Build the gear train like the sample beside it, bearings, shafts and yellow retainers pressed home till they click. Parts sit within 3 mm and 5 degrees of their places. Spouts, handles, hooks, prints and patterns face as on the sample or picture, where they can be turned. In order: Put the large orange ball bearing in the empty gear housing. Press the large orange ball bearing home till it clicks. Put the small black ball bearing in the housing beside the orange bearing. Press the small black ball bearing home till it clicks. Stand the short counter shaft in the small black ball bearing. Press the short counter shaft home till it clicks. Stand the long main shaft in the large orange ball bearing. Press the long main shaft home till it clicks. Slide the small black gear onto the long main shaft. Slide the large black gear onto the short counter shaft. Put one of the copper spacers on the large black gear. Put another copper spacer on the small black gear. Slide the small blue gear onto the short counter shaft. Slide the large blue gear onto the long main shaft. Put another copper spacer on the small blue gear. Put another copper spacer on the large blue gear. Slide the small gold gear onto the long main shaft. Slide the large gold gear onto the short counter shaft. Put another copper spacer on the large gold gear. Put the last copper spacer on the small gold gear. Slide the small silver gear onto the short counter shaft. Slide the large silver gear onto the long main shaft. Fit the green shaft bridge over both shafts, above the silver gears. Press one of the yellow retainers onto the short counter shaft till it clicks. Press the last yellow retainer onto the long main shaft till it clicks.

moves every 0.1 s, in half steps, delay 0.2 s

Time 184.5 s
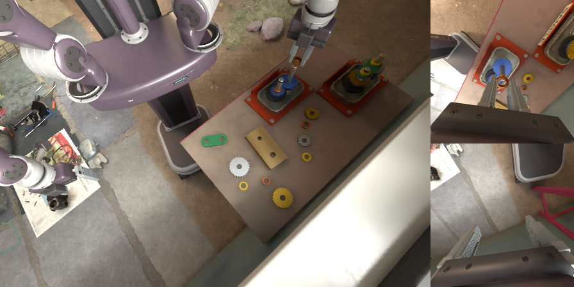C570 R380653276500600501591499542094e386531302 L552621360501600500588499452024e504518376

L498498501500502500500
hold
hold
L501508502
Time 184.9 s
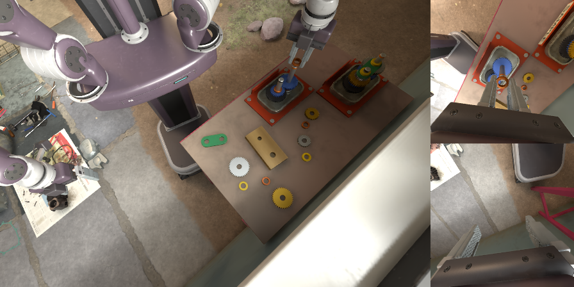C570 R380653277500600501591499542094e386531302 L553622360501600500587499451024e504518376

L502516503
L502514503
L499510503
L498508501
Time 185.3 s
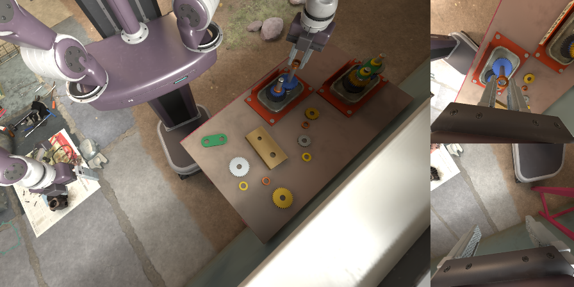C570 R380653277500600501591499542094e386531302 L553624360500600500587499451024e505519376

L498506501
hold
hold
hold
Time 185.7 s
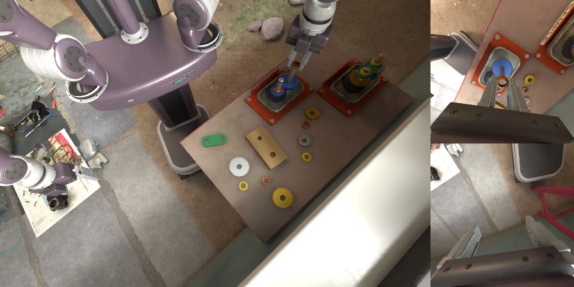C570 R380653277500600501591499542094e386531302 L553625360501600500587499451024e506519376

hold
L500512500
L500530500
L501546502
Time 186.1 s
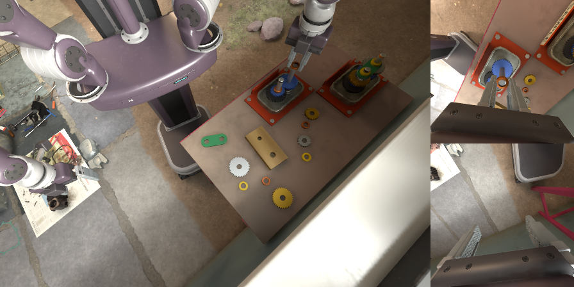C570 R380653277500600501591499542094e386531302 L553626360501600500587499451024e507519375

L499556503
L498554501
L498544501
L498530501
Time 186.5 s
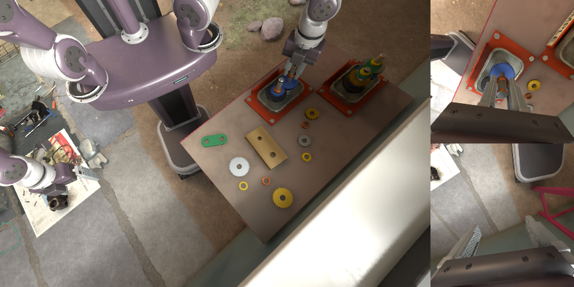C570 R380653277500600501591499542094e386531302 L553637360500600500587500451024e513523373

L501516502
hold
L498500501
hold
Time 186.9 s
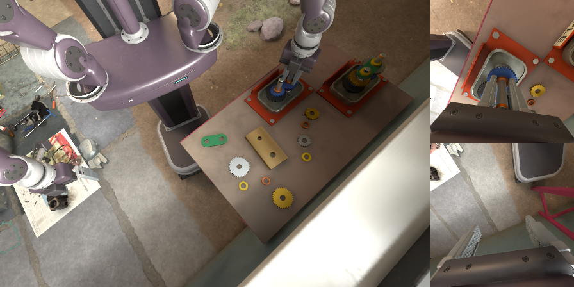C570 R380653277500600501591499542094e386531302 L553643360500600500587500451024e518527372

hold
L501498502500498500535
hold
hold
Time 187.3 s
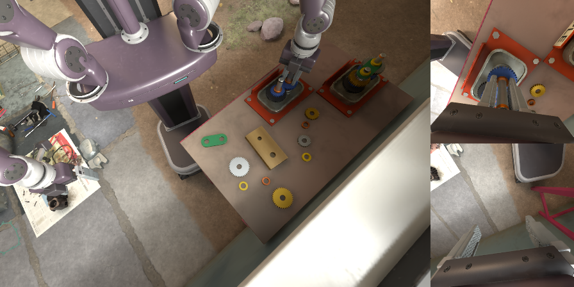C570 R380653277500600501591499542094e386531302 L553643360500600500587499451024e518527372

hold
L498498501
L498486501
L500472500
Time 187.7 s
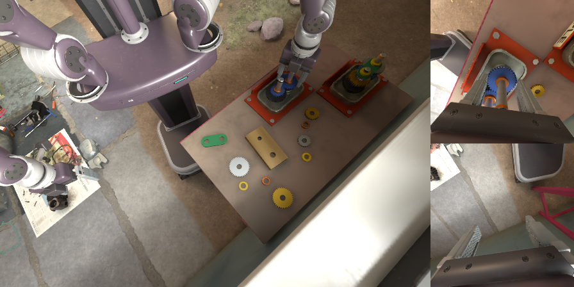C570 R380653277500600501591499542094e386531302 L553643360500600500588499452059e518527372

L502448499
L506424494
L513414484498498501500
L526420471498496501500
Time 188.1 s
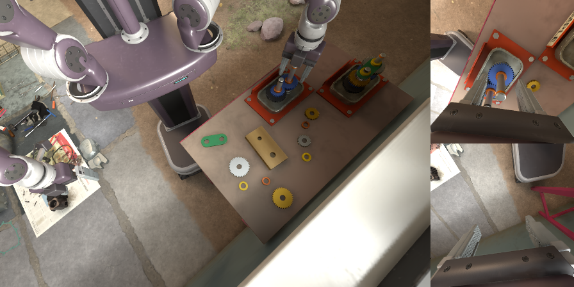C570 R380653277500600501591499542094e386531302 L553635359501600500588499452059e514524373

L543460450500496500500
L556506436
L558542435500498500500
L551562440500496500500
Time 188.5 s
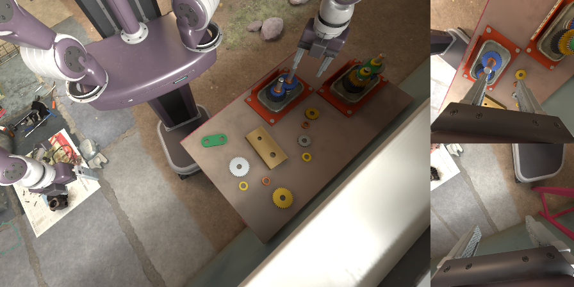C570 R380653277500600501591499542094e386531302 L560622351501600500589499454059e510520373

L542574451
L533580459497496499500
L523576473
L512566485499498498500
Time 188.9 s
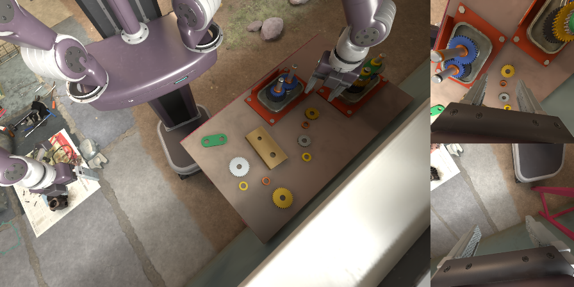C570 R380653276500600501591499542094e386531302 L571636339500600500590500456059e524531363

L504546495
L502528499
L500512500
hold
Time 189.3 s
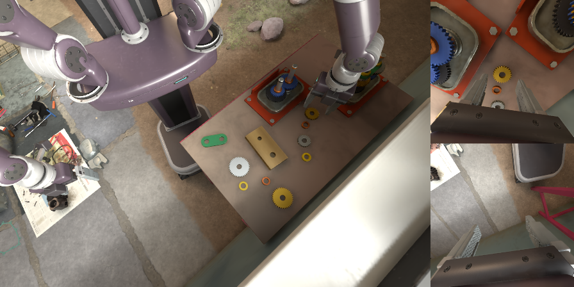C570 R380653276500600501591499542094e386531302 L574649335500600500590500457059e532540357

L498500501
hold
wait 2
L498510501499502498500
L498522501499504498500
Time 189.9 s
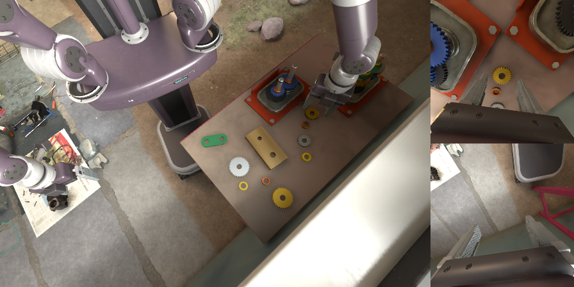C570 R380653276500600501591499542094e386531302 L574650335500600500590500457059e532541357

L499530503
L499532503500502500500
L498524501
L498512501
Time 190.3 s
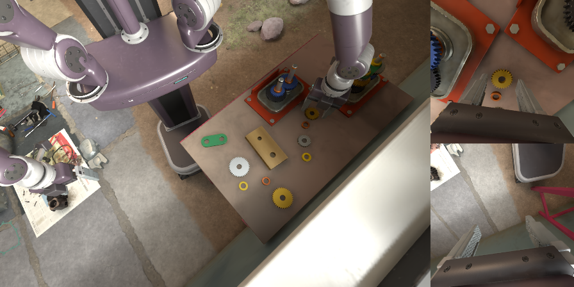C570 R380653276500600501591499542094e386531302 L574656335501600499590499456059e534544356

hold
hold
hold
L498500501500500500460
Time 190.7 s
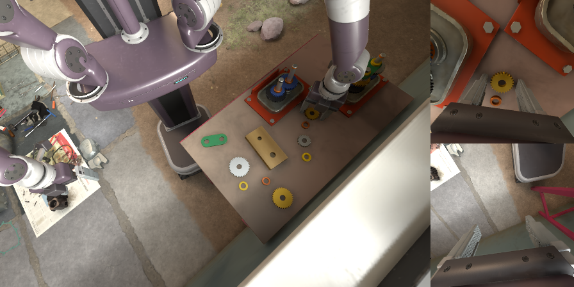C570 R380653277500600501591499542094e386531302 L574658335501600499589499455059e535547356

L498500501500500500460
L498498501500500500460
L499498503500500500490
L499496503500500500490
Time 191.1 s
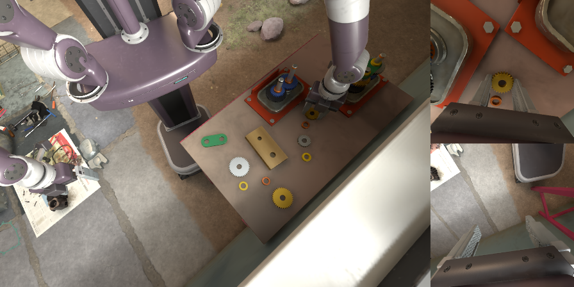C570 R380653276500600501591499542094e386531302 L574658335501600499589499455042e535547355

L498486501500500500490
L498470501
L497442502500498500500
L496416505500494500500
L489402512500492500500
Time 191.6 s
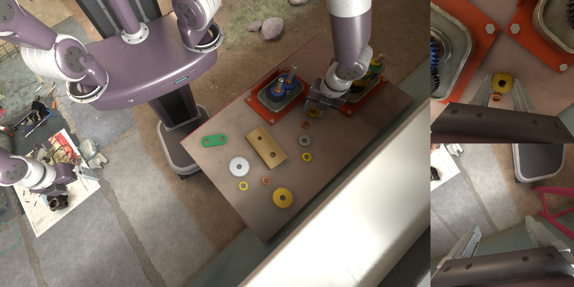C570 R380653276500600501591499542094e386531302 L574654335501600500589499455042e534545356

L481400522500492500500
L471406536500494500500
L460416548501494502500
L447436561501492502500
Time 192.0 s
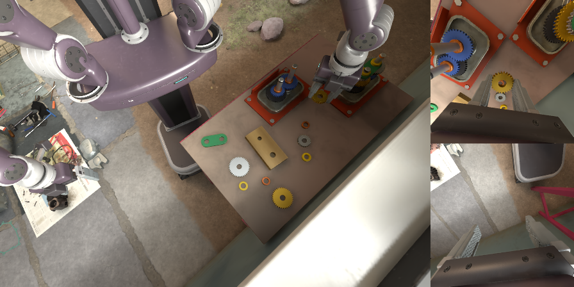C570 R380653277500600501591499542094e386531302 L571633339502600499592498460042e525532362

L439458571501492502500
L440474569501494502500
L449486557501496502500
L466498539501496502500
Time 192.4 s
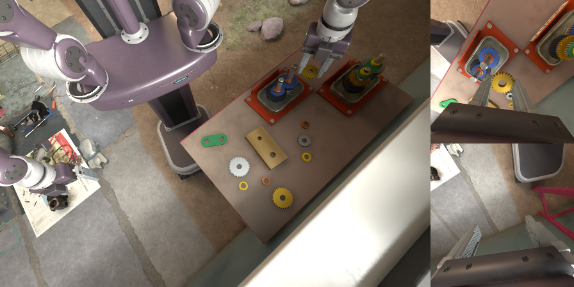C570 R380653277500600501591499542094e386531302 L559621353502600499594498465042e511521372

L481506522
hold
L498500504
hold
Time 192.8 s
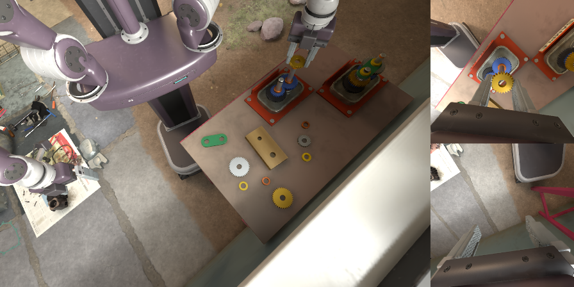C570 R380653277500600501591499542094e386531302 L553622360501600500594499467042e504518376

hold
L501508502
L501516502
L501514502
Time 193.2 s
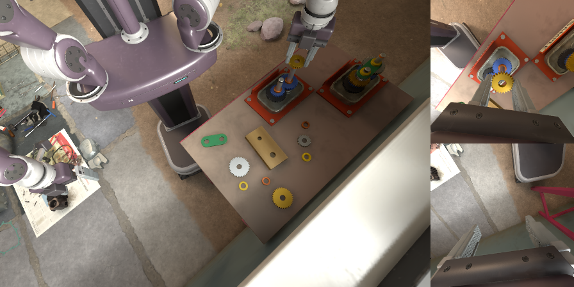C570 R380653277500600501591499542094e386531302 L553622360501600500594499467042e504518376

L498510501
L498506501
L498504501
hold
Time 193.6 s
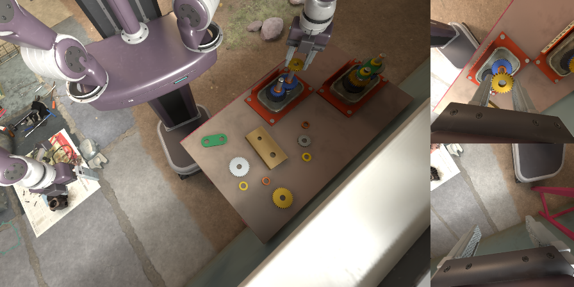C570 R380653277500600501591499542094e386531302 L553625360501600500594499467042e506519376

hold
hold
L500512500
L501526502
L501540502
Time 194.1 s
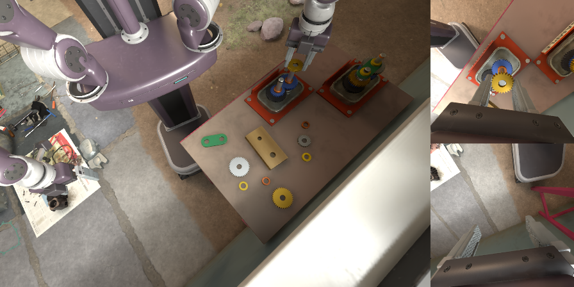C570 R380653277500600501591499542094e386531302 L553626360501600500594499467042e506519376

L498550501
L498548501
L501538502
L499526503
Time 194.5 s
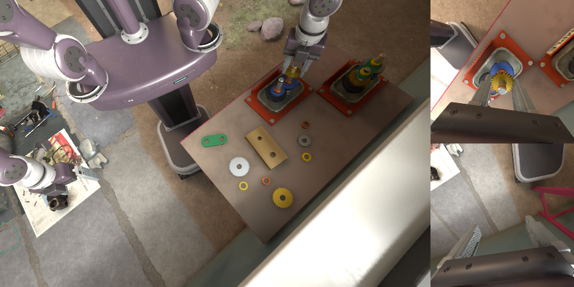C570 R380653277500600501591499542094e386531302 L553634360501600500594499467042e512523374

L498514501
L500506500
hold
L499498503
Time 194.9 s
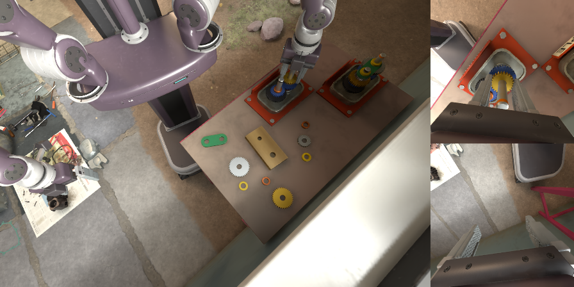C570 R380653276500600501591499542094e386531302 L553641360501600500594499467042e516526372

hold
hold
hold
hold
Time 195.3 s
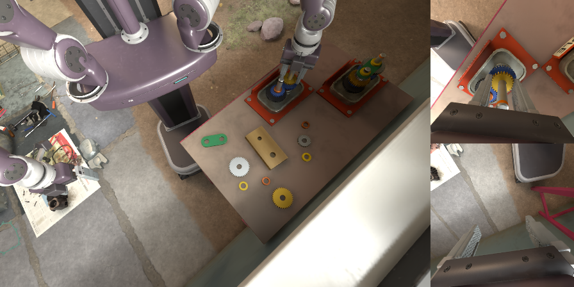C570 R380653276500600501591499542094e386531302 L553641360501600499594499467042e516526372

hold
hold
L499498503500500500533
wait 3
L500492500
L496482498
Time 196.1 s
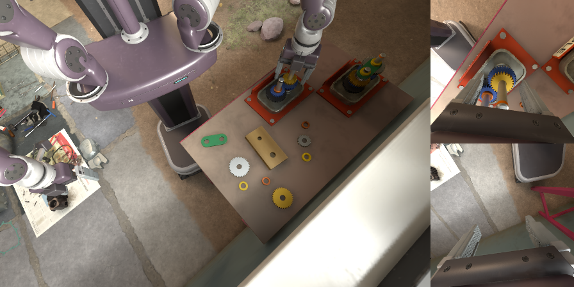C570 R380653277500600501591499542094e386531302 L553641360501600499594499467075e516526372

L485476484498498501500
L466476460497496502500
L450482439496492501500
L440492427494490502500
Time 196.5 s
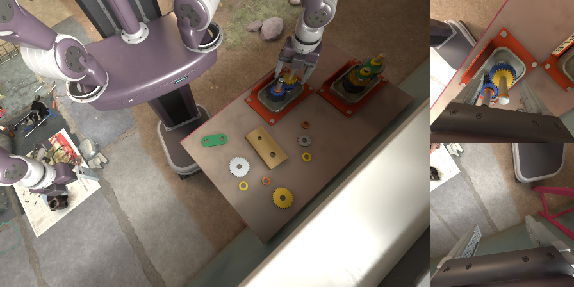C570 R380653277500600501591499542094e386531302 L552638359501600499595499468075e514524372

L437502422492488503500
L435508420491488504500
L442510419491490504500
L447510415492490503500
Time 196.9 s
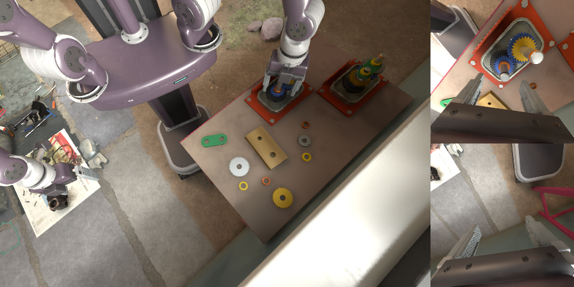C570 R380653276500600501591499542094e386531302 L539636343500600496597498475075e506522367

L455510410491488501500
L464512406489488502500
L478512402491488504500
L493512399491488504500
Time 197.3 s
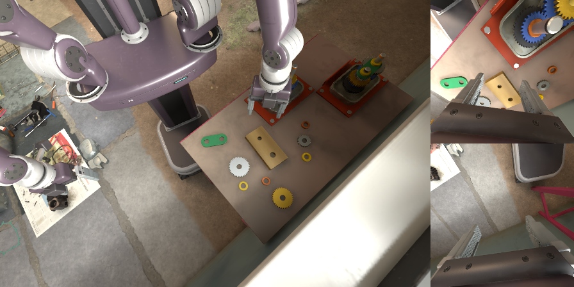C570 R380653276500600501591499542094e386531302 L528639324500600490599498483075e503524359

L507512397489488502500
L519512399490488499500
L529510402490490499500
L537510404491490501500
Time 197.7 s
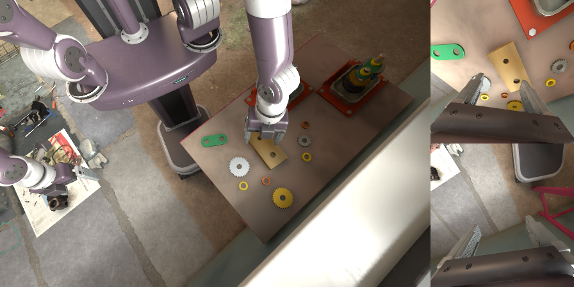C570 R380653276500600501591499542094e386531302 L525642302500599485600499492075e504530346

L543512405491488501500
L544514406490488499500
L540514416490490499500
L535516429490490499500
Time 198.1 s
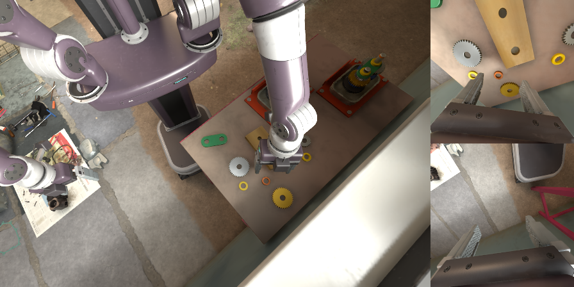C570 R380653276500600501591499542094e386531302 L533644280501598480600500501075e509539335

L525516447
L515514468494496499500
L509508485
hold
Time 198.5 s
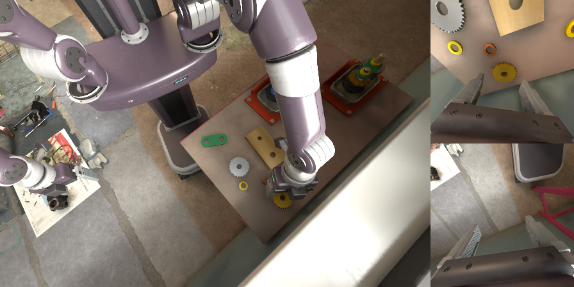C570 R380653276500600501591499542094e386531302 L540648265502597475600500507075e512549327

L501500502
hold
hold
L499512503
L499524503
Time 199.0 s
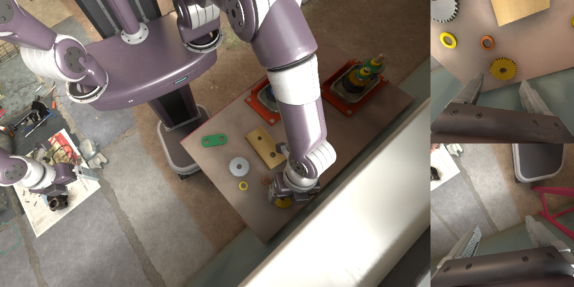C570 R380653276500600501591499542094e386531302 L541649262503596473600499508075e513551326

L500530500
L500530500500498500500
L499524503
L499514503
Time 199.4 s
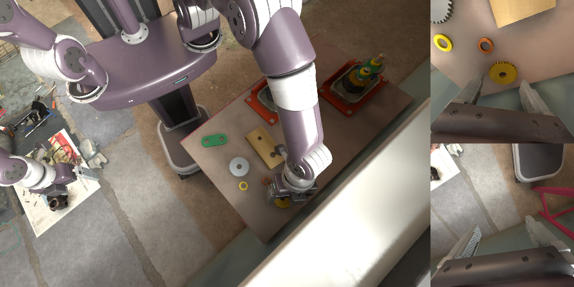C570 R380653276500600501591499542094e386531302 L541654262503596473600500508075e514554324

hold
hold
hold
L501498502500500500460
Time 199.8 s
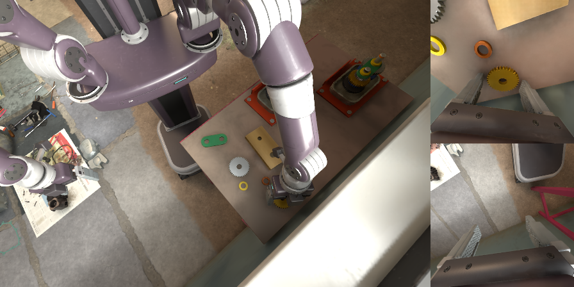C570 R380653276500600501591499542094e386531302 L541658262503596474600500509075e514557323

L501498502500500500460
L501498502500500500460
L498498501500500500490
L501492504500500500490
L499482510500500500490
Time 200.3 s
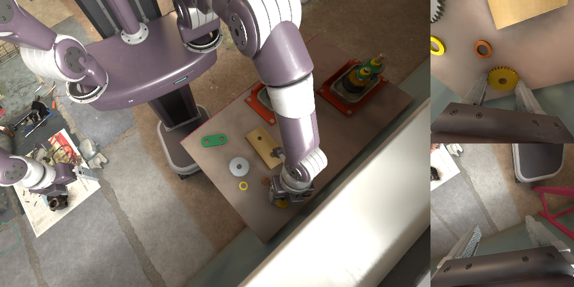C570 R380653276500600501591499542094e386531302 L541658262503596474600500509058e514557323

L500470529500504500500
L501464559500508500500
L501460585500510500500
L501460600500512500500
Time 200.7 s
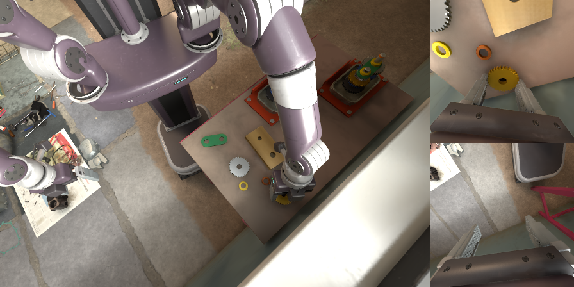C570 R380653276500600501591499542094e386531302 L541654267502596474600499507058e514553326

L500462605503514501500
L500462605503516501500
L502462604503516501500
L502462604503514501500
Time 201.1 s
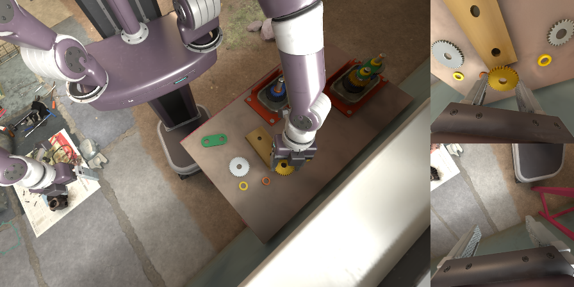C570 R380653277500600501591499542094e386531302 L541645288500596473600499497058e514540339

L500460605501514502500
L499460604501514502500
L499462604502514499500
L499462604502514499500
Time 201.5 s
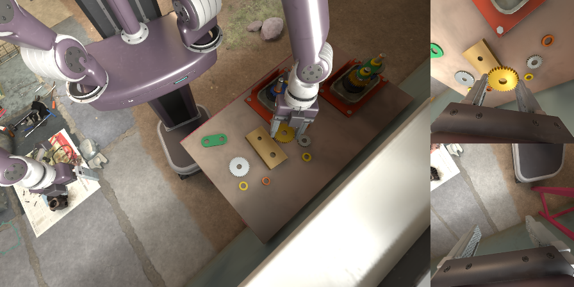C570 R380653276500600501591499542094e386531302 L542637310497596473599499486058e511530355

L499462604503514501500
L501462603503516501500
L501468595503514501500
L500474584503512501500
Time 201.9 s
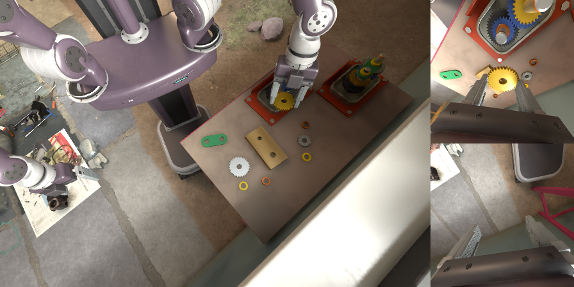C570 R380653276500600501591499542094e386531302 L542629333495596474597499476058e505523369

L500486562503510501500
L500502536
L500508519500502500500
L500504507500502500500
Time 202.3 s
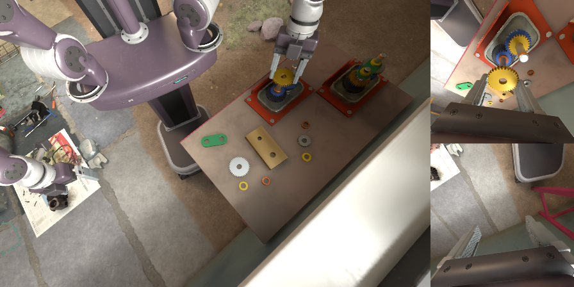C570 R380653277500600501591499542094e386531302 L542625349493597475595499468058e501520378

hold
hold
L500504500
L500512500
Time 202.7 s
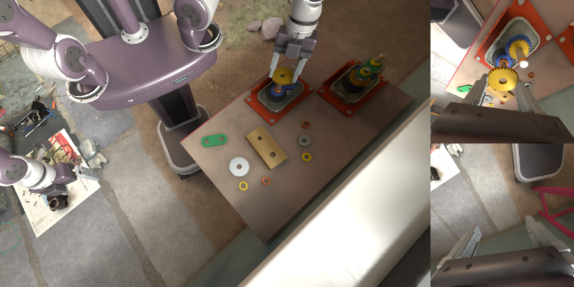C570 R380653277500600501591499542094e386531302 L542626350492597476594499467058e501520378

L501512502e515502497
L499508503
L498506501
L498506501
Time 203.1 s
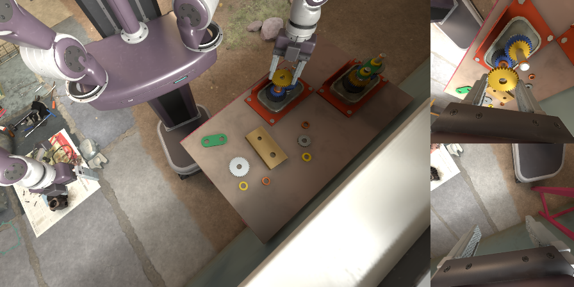C570 R380653276500600501591499542094e386531302 L542628350492597476594499467058e503521377

hold
hold
hold
L499514503
L501530502
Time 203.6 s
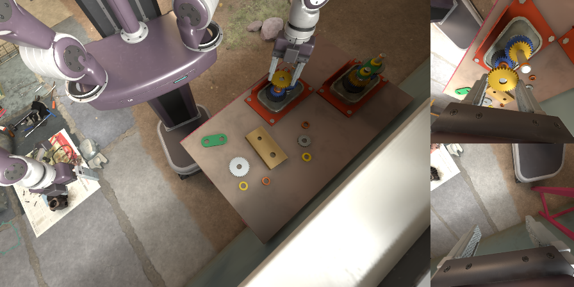C570 R380653277500600501591499542094e386531301 L542630350492597476594499467058e504521377

L501538502
L498540501
L498532501
L501518502
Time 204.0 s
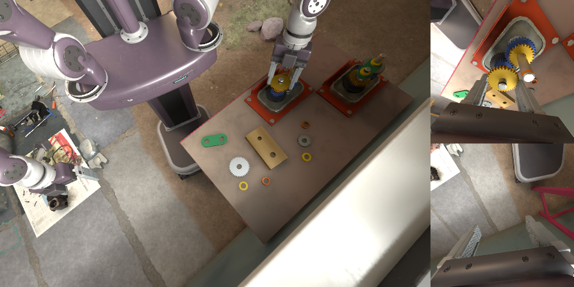C570 R380653277500600501591499542094e386531301 L542636350492597475594499467058e508524376

L499506503
hold
hold
L500500500500500500514
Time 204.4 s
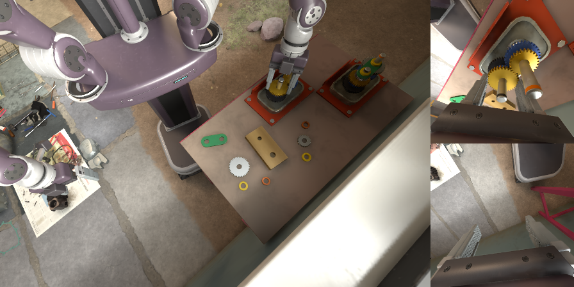C570 R380653277500600501591499542094e386531301 L542641350492597475594499467058e511527375

hold
hold
L499498503
L500492500
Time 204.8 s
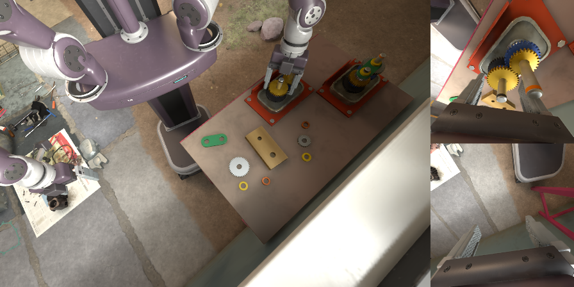C570 R380653277500600501591499542094e386531301 L542641350492597475594499467072e512527375

L499480496
L495476477
L489482447504502499500
L484490422508504497500
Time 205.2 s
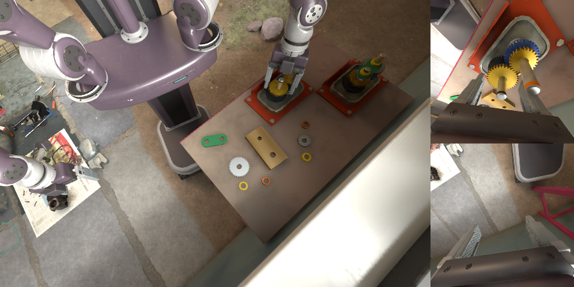C570 R380653277500600501591499542094e386531301 L542639349492597475594499467072e510526375

L484500407508504497500
L484508403508504497500
L483514401508504497500
L483516401507504496500
